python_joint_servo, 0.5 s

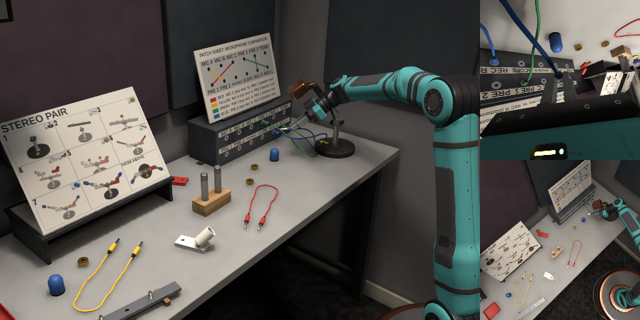R joints 79 13 96 56 69 -97, 373 -706 133, 79 -2 -61, 3 100 1, 13. Base. Camera 738 858 790, -9 -89 -45, -99 11 0
arm.servo_j([1.379, 0.227, 1.675, 0.977, 1.203, -1.701])
arm.gripper.move(0.013)
base.move(0.000, 0.000, 0.000)

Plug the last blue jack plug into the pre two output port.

arm.servo_j([1.346, 0.204, 1.696, 0.938, 0.698, -1.293])
arm.gripper.move(0.000)
